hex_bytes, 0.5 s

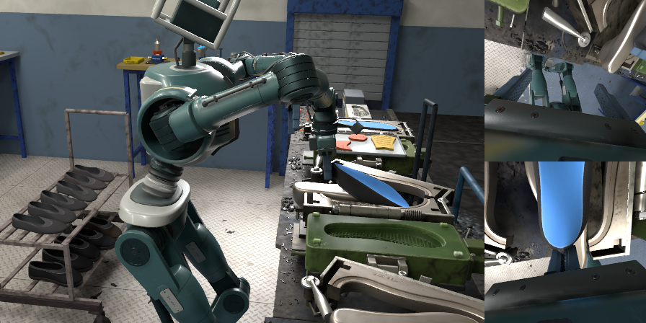R 245 525 1293, 13 99 -1, -10 0 -99, 3. L 172 471 1544, 0 91 -42, 1 -42 -91, 110. Base. Camera 743, 1 36 93, 100 -2 0

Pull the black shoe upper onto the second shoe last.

A0177672081973165FFFF800800800800800800000800800800
